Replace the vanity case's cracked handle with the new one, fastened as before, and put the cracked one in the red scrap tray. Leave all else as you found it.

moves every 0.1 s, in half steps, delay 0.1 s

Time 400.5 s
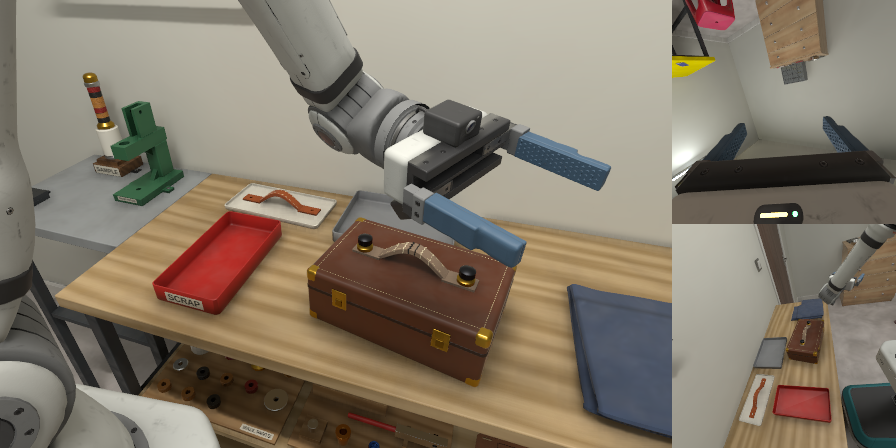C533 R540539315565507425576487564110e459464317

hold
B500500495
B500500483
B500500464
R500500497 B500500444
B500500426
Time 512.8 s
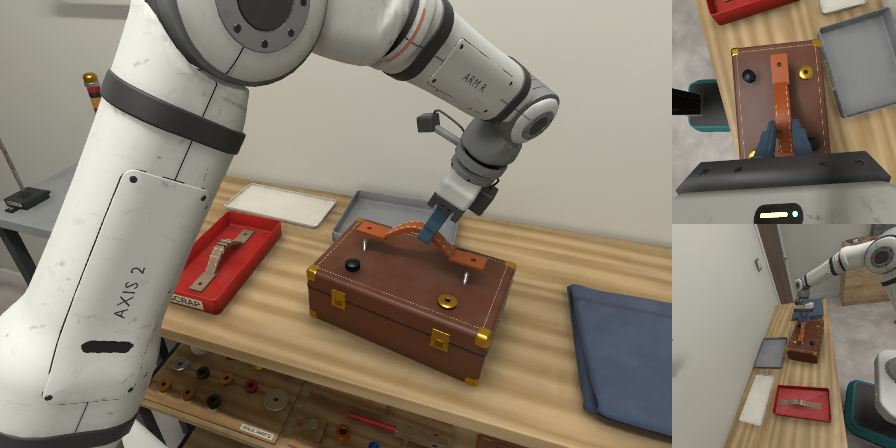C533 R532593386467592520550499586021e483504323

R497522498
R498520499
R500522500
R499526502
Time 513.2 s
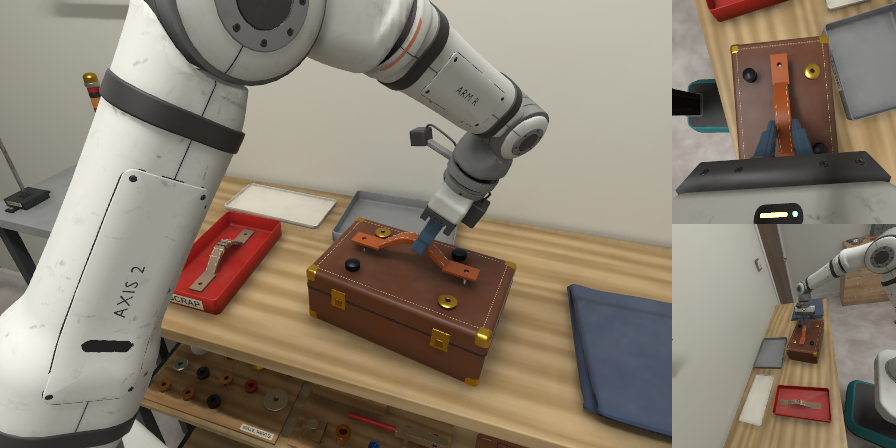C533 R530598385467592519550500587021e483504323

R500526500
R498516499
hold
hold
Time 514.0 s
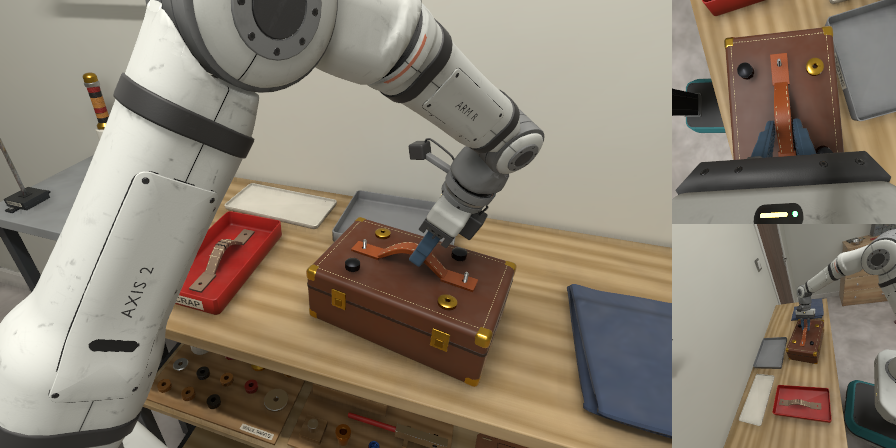C533 R531603385467592519550500587030e485505324

R498462503498512499500
R499466506495522497500
R496468511494530494500
R493470517494536494500
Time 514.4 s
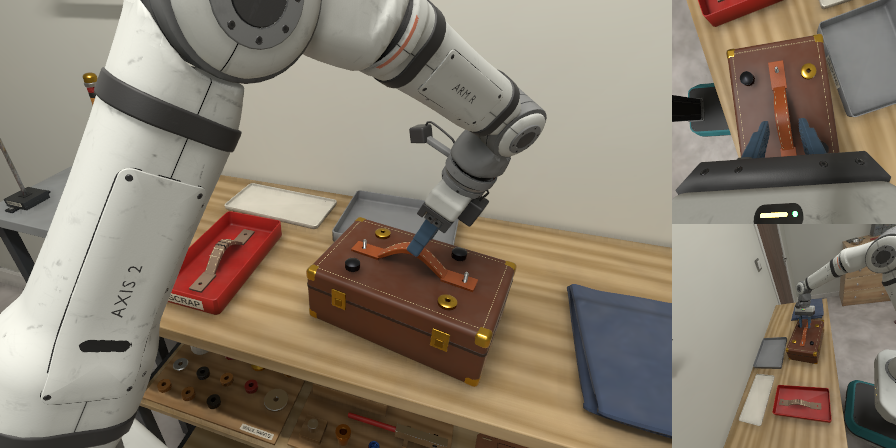C533 R530596386469593520557501582042e481503323

R489474524496538495500
R487482527495538497500
R485486531495538497500
R484490532495538497500
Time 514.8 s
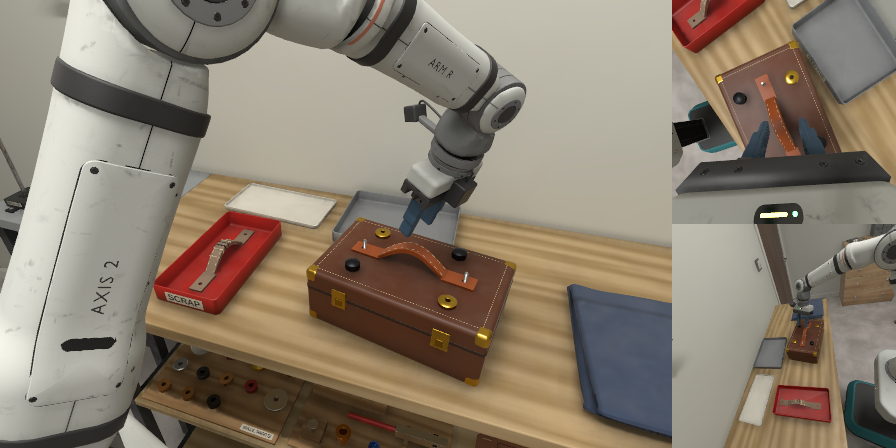C533 R528591390478595524576502564042e476500321

R484494532497538496500
R482498531499538497500
R482502531499538497500
R481506533499538497500
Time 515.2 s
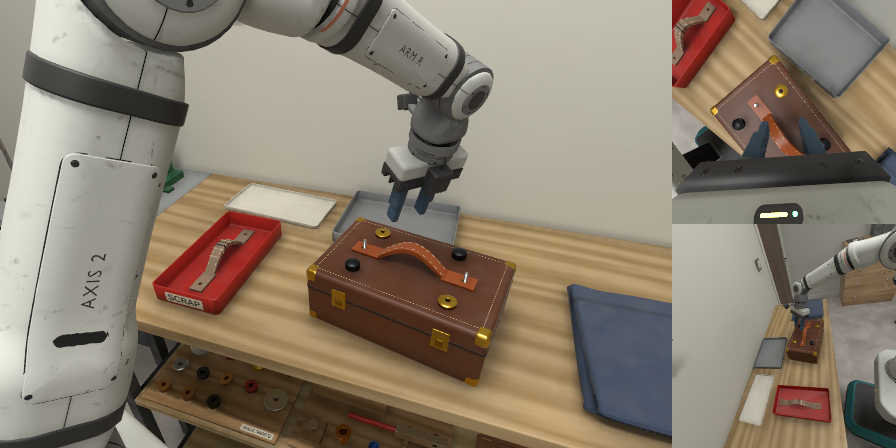C533 R525590397486596526591502541042e471499322

R484510532502538497500
R485512531502538497500
R486514529503538499500
R486516529503538499500
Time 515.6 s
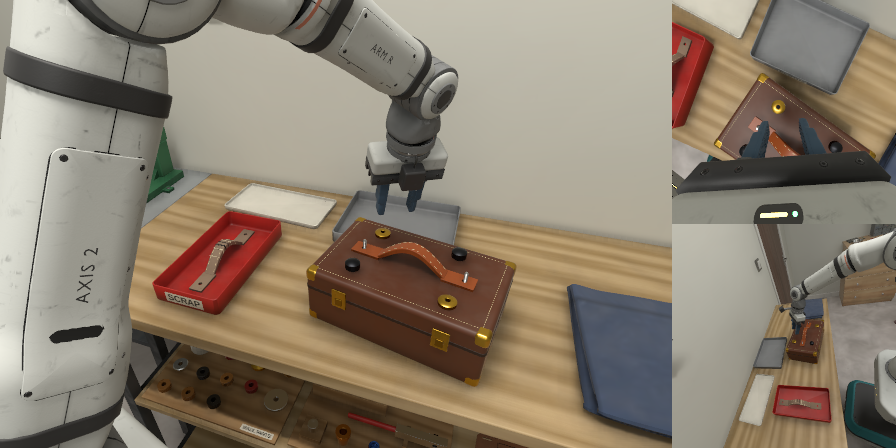C533 R521592403496596529599500515042e468498323

R486520524505536498500
R488524521505534498500
R492526514504526500500
R497526510502516501500
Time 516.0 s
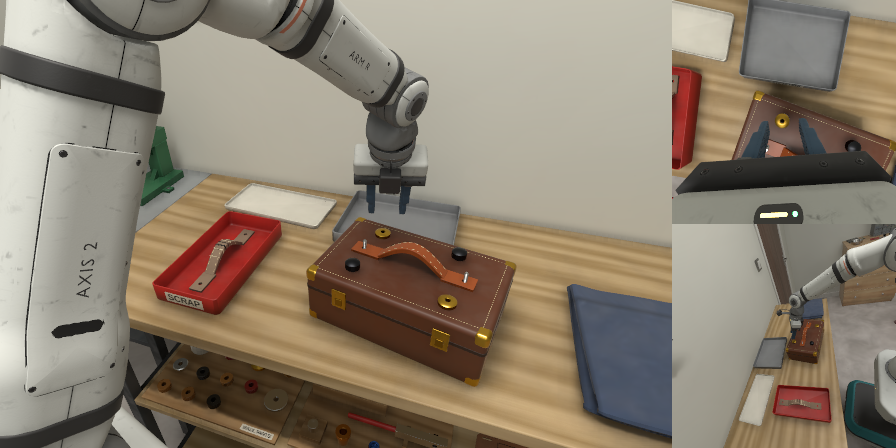C533 R519596409504595532599499489042e466498325

R500516504500508500500
hold
R498500499
hold
